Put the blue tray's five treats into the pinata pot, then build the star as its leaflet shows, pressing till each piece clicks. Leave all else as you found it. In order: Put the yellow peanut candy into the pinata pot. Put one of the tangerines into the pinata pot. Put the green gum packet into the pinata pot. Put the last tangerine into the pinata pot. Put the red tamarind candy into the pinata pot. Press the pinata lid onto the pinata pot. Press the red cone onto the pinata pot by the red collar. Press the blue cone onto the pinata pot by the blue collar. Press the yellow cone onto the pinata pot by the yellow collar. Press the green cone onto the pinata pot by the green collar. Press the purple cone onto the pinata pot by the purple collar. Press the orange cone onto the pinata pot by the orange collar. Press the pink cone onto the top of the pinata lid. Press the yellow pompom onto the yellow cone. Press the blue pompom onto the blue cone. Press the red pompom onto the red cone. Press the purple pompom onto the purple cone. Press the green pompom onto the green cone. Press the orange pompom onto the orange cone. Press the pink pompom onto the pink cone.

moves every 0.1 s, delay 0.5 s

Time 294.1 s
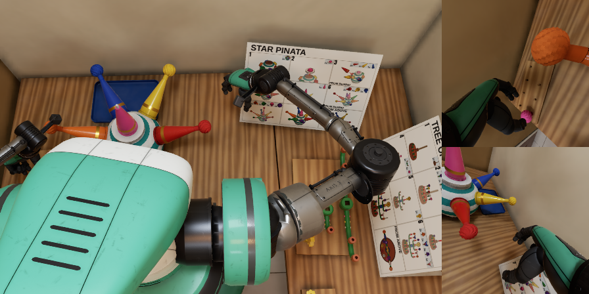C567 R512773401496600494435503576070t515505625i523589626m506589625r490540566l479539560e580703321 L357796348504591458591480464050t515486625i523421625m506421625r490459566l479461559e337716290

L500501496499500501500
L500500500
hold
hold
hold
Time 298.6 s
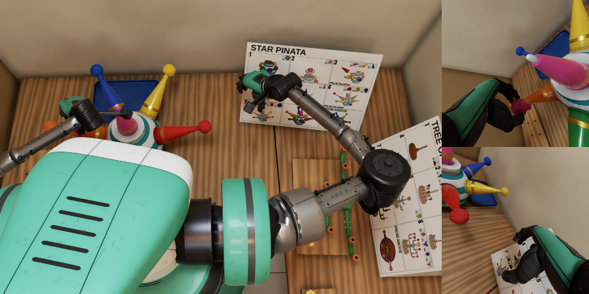C567 R521773402500600500440500580070t515505625i523589626m506589625r490540566l479539560e582702316 L401761376462591483528493404029t516475624i523431625m506431625r490458556l478458551e353730316

L533461503502518502500e512470525
L529469503502515502500e509470520
L519489502501510501500t501471490r499499500e503476511
L510506501500506500500e499491502
L502511500e498500498
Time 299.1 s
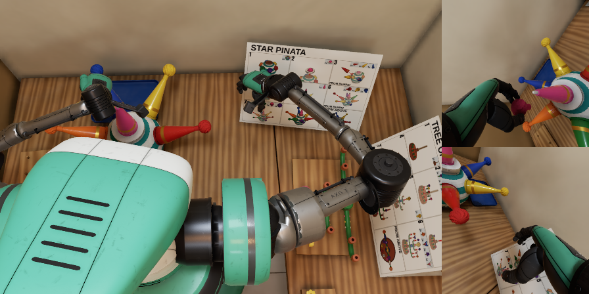C567 R521773402500600500440500580070t515505625i523589626m506589625r490540566l479539560e582702316 L419739381456590501494498400029t516475624i523431625m506431625r490458556l478458551e359719332

hold
hold
hold
hold
L500505500501500497500
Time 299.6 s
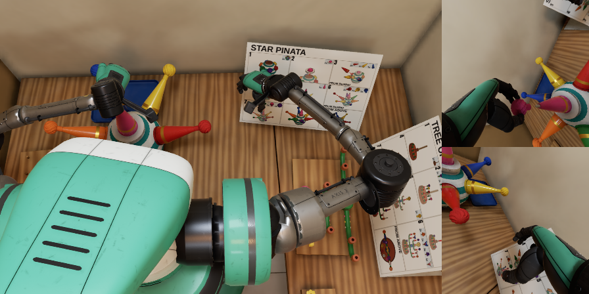C567 R521773402500600500440500580070t515505625i523589626m506589625r490540566l479539560e582702316 L430732382455588512474499403029t515475624i523431625m506431625r490457556l478458551e363707341

L499511499501500495500
L498512499501500495500
L499510499
L500509500
L500508500
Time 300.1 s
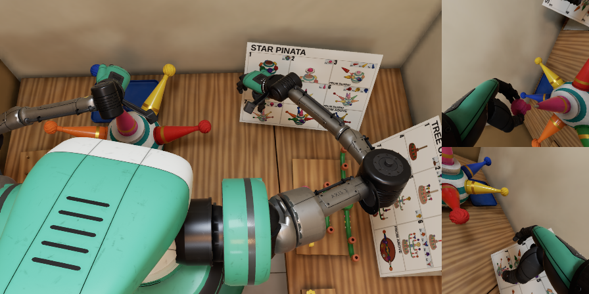C567 R521773402500600500440500580070t515505625i523589626m506589625r490540566l479539560e582702316 L430732382455589512474500403029t515475624i523431625m506431625r490457556l478458551e362708340

L500505500
hold
hold
hold
L500504500
